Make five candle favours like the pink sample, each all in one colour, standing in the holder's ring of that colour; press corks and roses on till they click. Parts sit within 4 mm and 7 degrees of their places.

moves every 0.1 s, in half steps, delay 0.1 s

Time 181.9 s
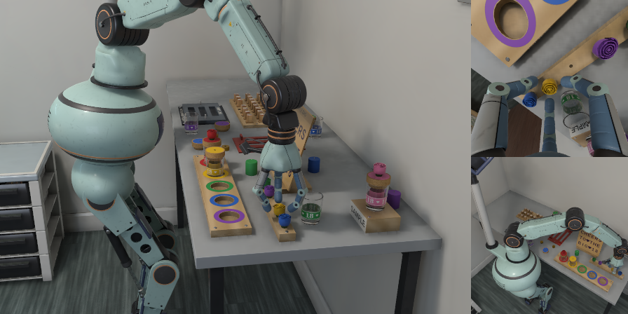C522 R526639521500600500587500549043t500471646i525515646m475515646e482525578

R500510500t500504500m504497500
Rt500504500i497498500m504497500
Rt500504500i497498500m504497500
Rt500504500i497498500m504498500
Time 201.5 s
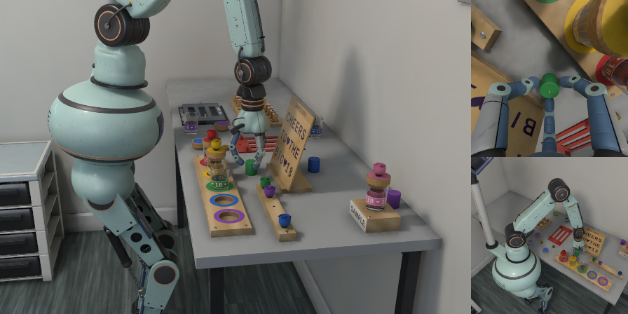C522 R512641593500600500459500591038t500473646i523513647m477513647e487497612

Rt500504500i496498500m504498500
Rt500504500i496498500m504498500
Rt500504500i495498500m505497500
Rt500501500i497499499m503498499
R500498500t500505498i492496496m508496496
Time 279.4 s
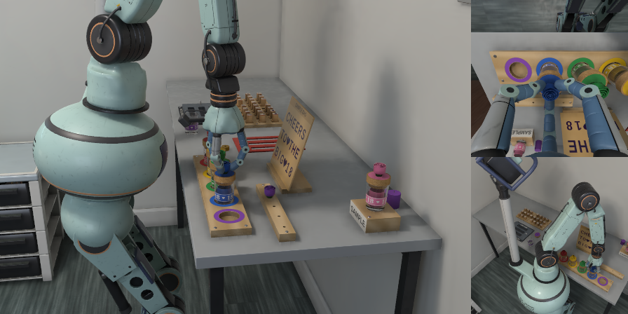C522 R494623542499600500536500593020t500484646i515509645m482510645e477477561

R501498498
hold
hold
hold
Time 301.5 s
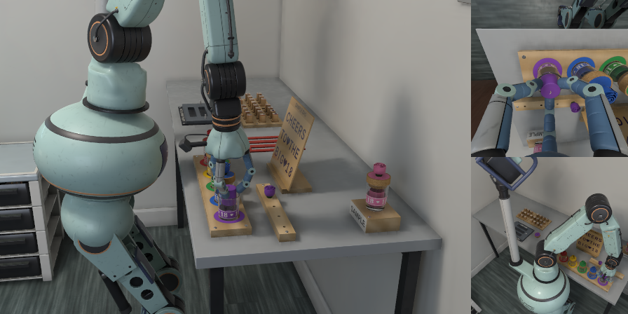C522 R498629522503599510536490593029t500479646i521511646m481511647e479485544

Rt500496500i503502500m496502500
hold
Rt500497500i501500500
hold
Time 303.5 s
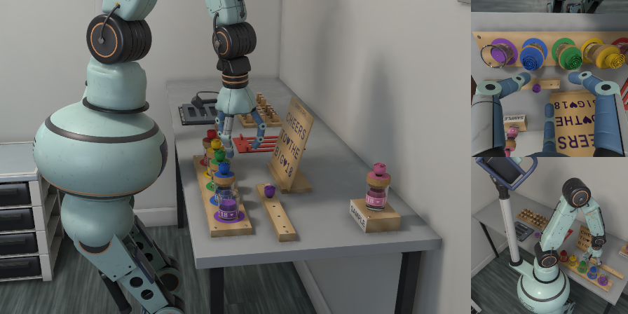C522 R502614555503600507536492593070t500457646i537521647m463521647e470472570

R509508614500500500500
R506506615
R503506615500500500500
R502506617
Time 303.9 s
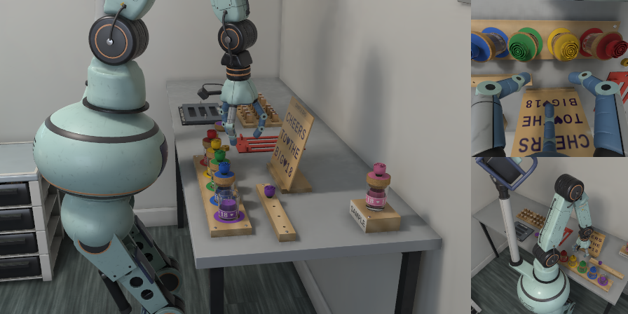C522 R504616579502600506535494593070t500457646i537521647m463521647e471472581

R500508616500500500500
R499508614
R496506615499500502500
R492506617
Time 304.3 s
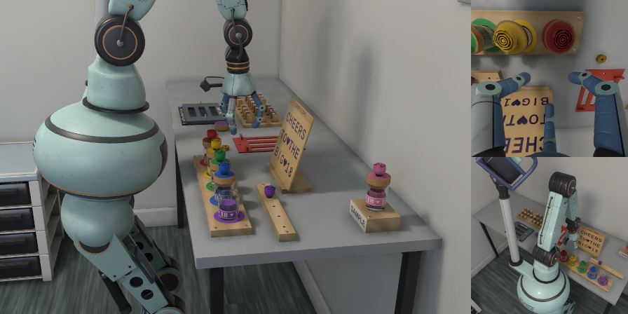C522 R503617603503600504535495593070t500457646i537521647m463521647e473473592

R491508618
R489508617502500501500
R488510616
R484510614500500500500
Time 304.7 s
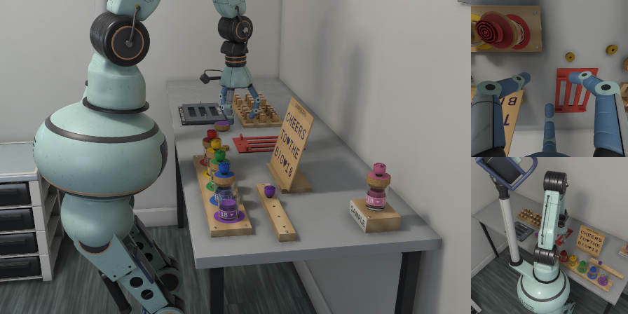C522 R501619628502600503535497594070t500457646i537521647m463521647e473476605

R483508612499500502500
R482508614
R480508613
R477510610500500500500
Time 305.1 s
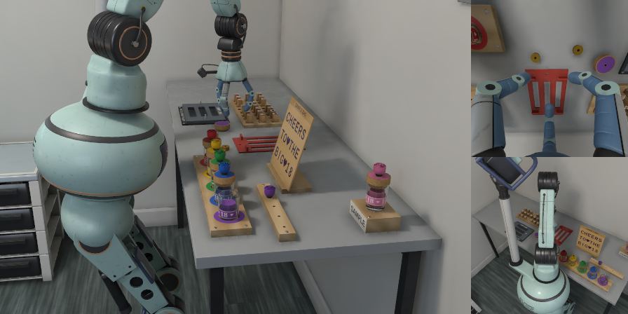C522 R497620655501600501535498593070t500457646i537521647m463521647e472482622

R475514609
R476530602500500503500
R476546595
R483556570
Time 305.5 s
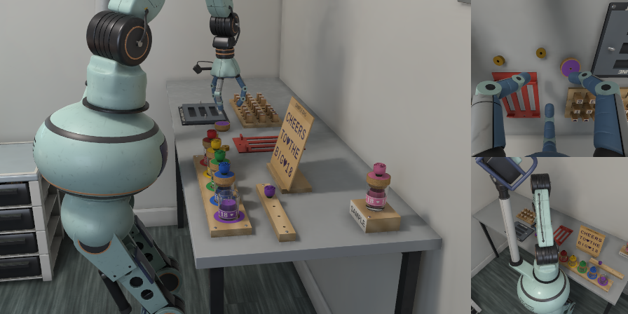C522 R492624676501600500536500593070t500457646i537521647m463521647e471488633

R489556544
R494542521
R498524506500500500500
R500512500
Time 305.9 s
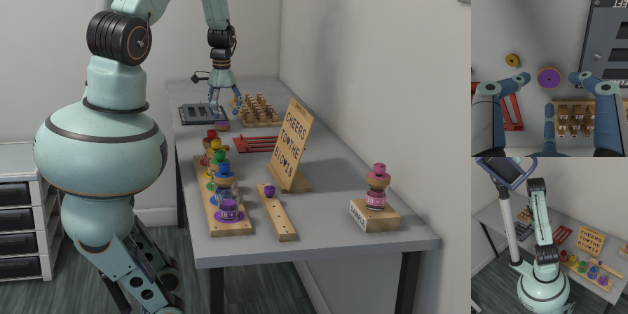C522 R489635687500600500536500593070t500457646i537521647m463521647e472499644

hold
hold
hold
hold
R500506500
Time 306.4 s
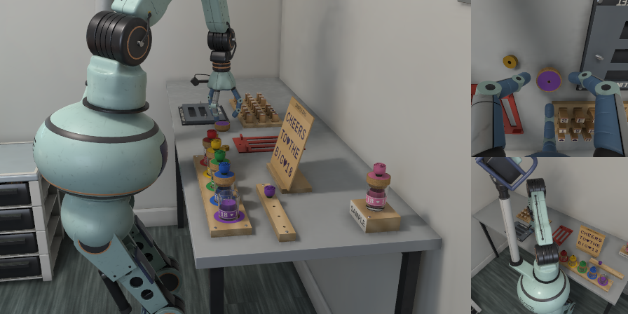C522 R489636687500600500536500593070t500457646i537521647m463521647e472500644

R501516498
R503526500
R503534500
R500532500
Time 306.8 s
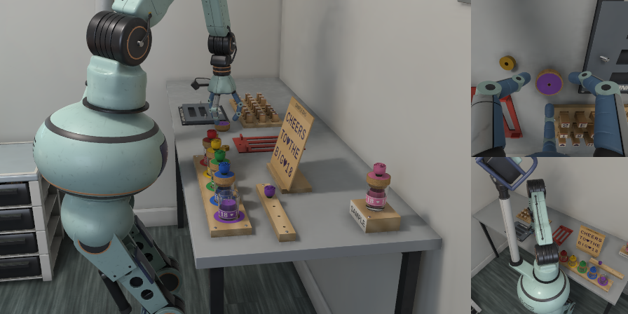C522 R490641687500600500536500593070t500457646i537521647m463521647e473502645

R500524500t500505500i496498500m504497500
R500516500
R500510500i496498500m504497500
Rt500505500i496497500m505498500
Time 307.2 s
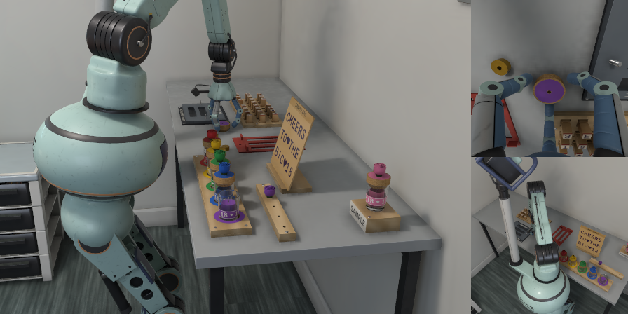C522 R490646687500600500535500593062t500462646i534520647m466519647e475506648

Rt500505500i496497500m505498500
Ri496497500m505498500
Rt500504500i496498500m505497500
Rt500504500i496498500m504497500
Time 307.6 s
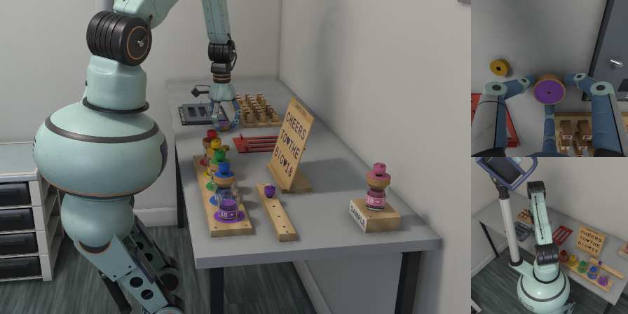C522 R490646687500600500536500593052t500466646i530517647m471517647e475506648

Rt500504500i496498500m504497500
Rt500499500i496498500m501500500
Rt500509497i488493496m513493495
R501498498t500520492i475486488m526485487
R501486498t500529487i467481480m534480479
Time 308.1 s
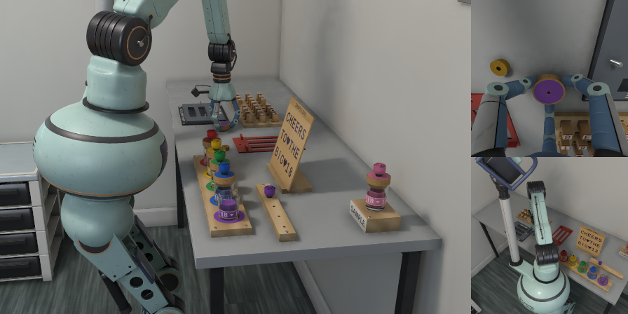C522 R490646687500600500536500593045t500469646i527515647m474515646e475506648

R501470496
R506450479
R511436456500498500500t500526488
R517436430
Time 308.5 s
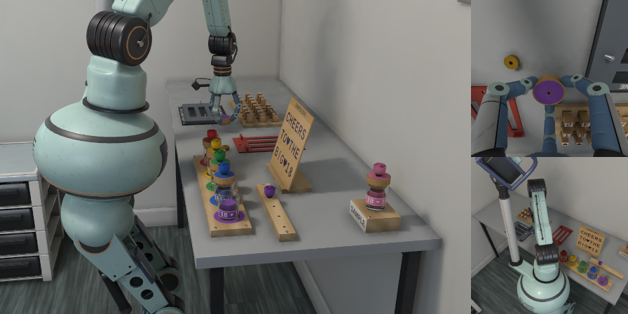C522 R491638683500600500535500594043t500471646i526514646m475515646e474501644

R523444412
R526456399
R524466395
R524476392498498499500
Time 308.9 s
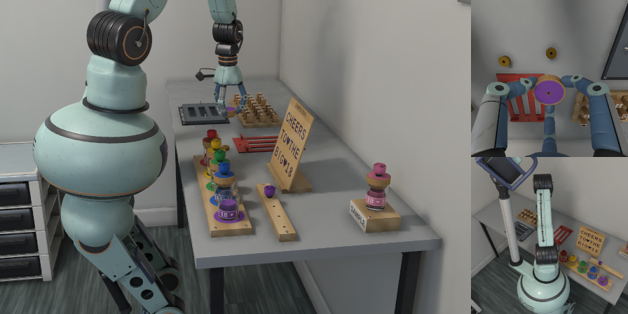C522 R496626664500600501535499594043t500471646i526514646m475515646e474488630

R522482391
R519486392497498500500
R518486390
R516486389498498499500
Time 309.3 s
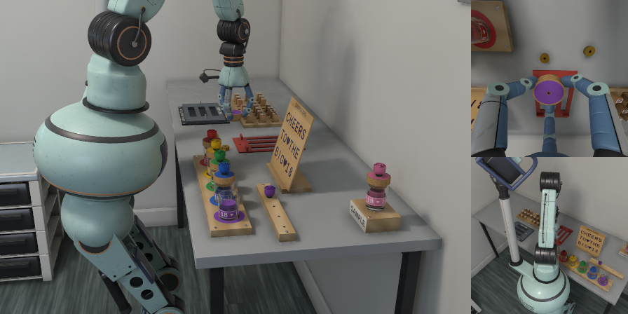C522 R500622640500600501533499594043t500471646i526514646m475515646e475481615

R515488391498498499500
R512488388
R510486390499498502500
R509486389
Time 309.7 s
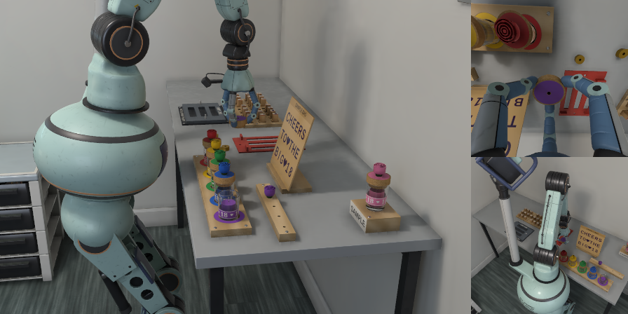C522 R503619613500600501532499595043t500471646i526514646m475515646e475475598

R507486388497498500500
R506486386
R503486387498498499500i468483481m532479479
R500488387498498499500
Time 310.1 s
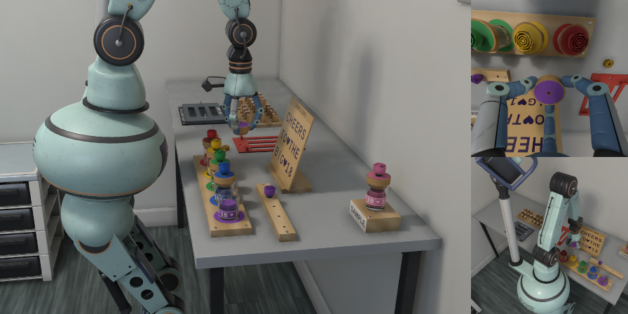C522 R504616592500600501531499595043t500471646i526514646m475515646e473473589

R499488389497498500500
R496488386497498500500
R496486386497498500500
R494486385497498500500
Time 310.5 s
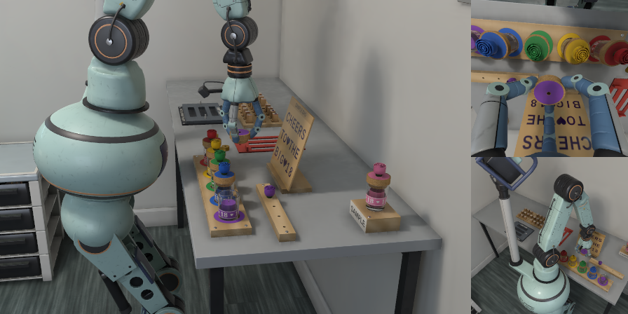C522 R503613568500600501529499596043t500471646i525515646m474514646e470471579

R491490386497498500500
R488498386497498500500
R487504388
R486518392499498502500
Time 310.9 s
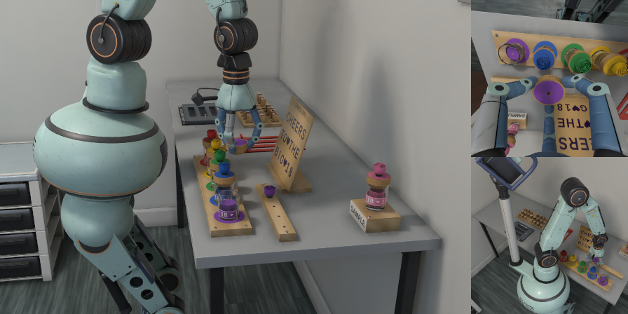C522 R501612541501600501528499596043t500471646i525515646m474514646e469472566

R484530398
R488542416
R492546444
R496538472
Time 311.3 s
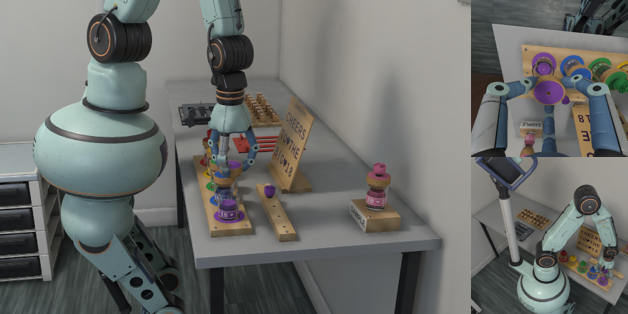C522 R498619525500600501527499596043t500471646i525515646m474514646e473477556

R500524490
hold
R500502500498500499500
hold
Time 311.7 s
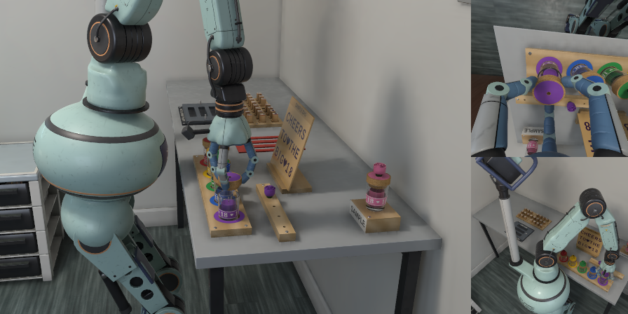C522 R498623522500600501527499596043t500471646i525515646m474514646e477481550

hold
hold
R500506500
R497514500
R496518502
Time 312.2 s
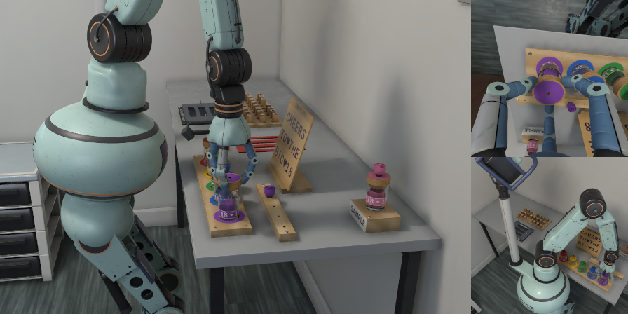C522 R498624522500600500527500596043t500471646i525515646m474514646e477481550

R497518500
R498518499
R500516500
R500510500
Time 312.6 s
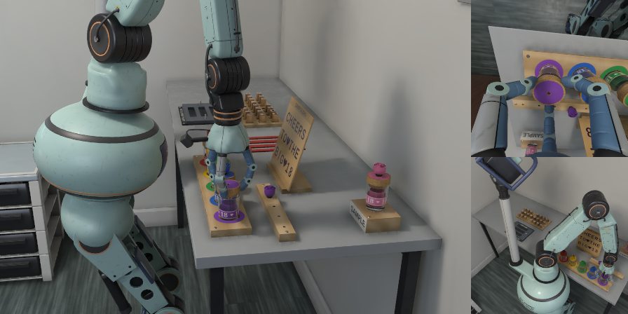C522 R497628522500600500527500596043t500471646i525515646m474514646e480484548

R500508500
hold
Ri469482482m533480479
hold
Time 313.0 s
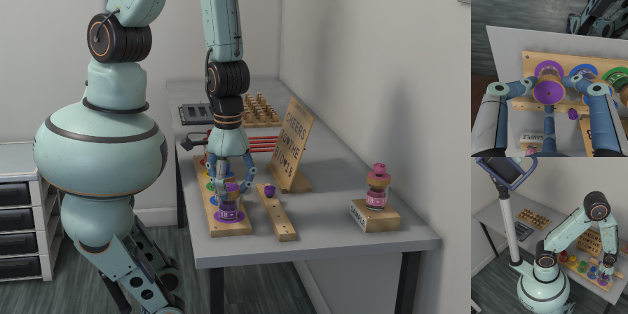C522 R497629522500600500527500596043t500471646i525515646m474514646e480485547

hold
R500508500
R500516500
R500518500
R500524500
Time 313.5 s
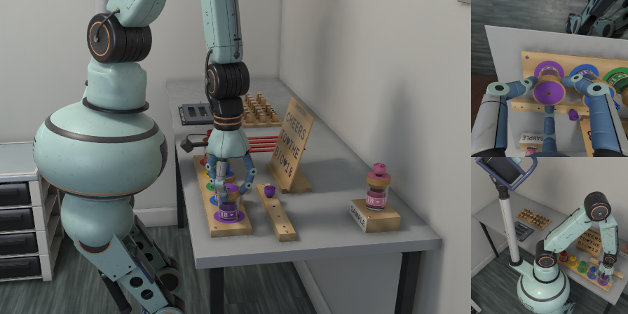C522 R497630522501600500527500596043t500471645i525515645m475515646e481485546

R500526500i468482481m533481480
R500526500
hold
R502522501
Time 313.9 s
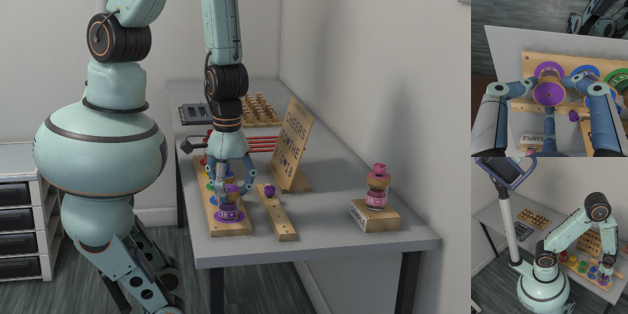C522 R497631522501600500527500596042t500472645i525514645m474515645e481486546

R502512501
R502500501
R500492500
R500486500
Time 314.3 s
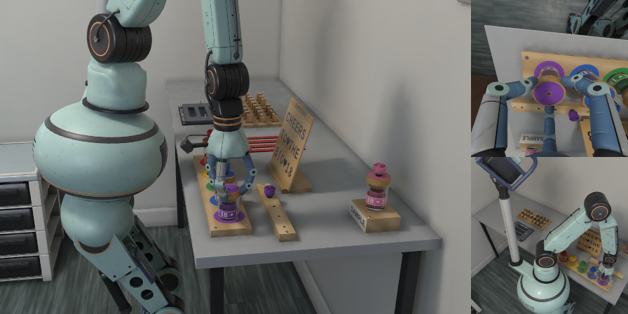C522 R497630522501600500527500596043t500471645i525514645m474515645e481486546

R500486500
hold
R500498500
hold
hold
